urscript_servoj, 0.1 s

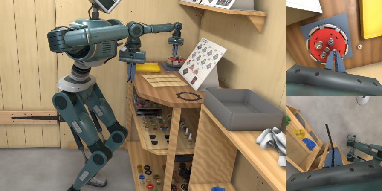R joints 130 73 -115 112 -74 99 -60, 381 -356 1027, 0 0 -100, -99 -13 0, 4. L joints 76 81 -65 59 -97 99 64, 381 663 948, 0 -1 -100, -100 7 0, 8. Torso joints 343. Base. Camera 758 -1472 1388, -25 90 -35, 95 30 7
servoj([2.2770, 1.2792, -1.9988, 1.9575, -1.2989, 1.7355, -1.0449]) # right
rq_move(246) # right
servoj([1.3330, 1.4151, -1.1304, 1.0368, -1.7011, 1.7358, 1.1091]) # left
rq_move(238) # left
set_torso([0.343])
set_base([0.000, 0.000, 0.0000])

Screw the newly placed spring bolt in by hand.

rq_move(254) # right
servoj([1.3247, 1.4171, -1.1215, 1.0434, -1.7060, 1.7305, 0.5978]) # left
rq_move(255) # left
set_base([0.000, 0.000, 0.0003])
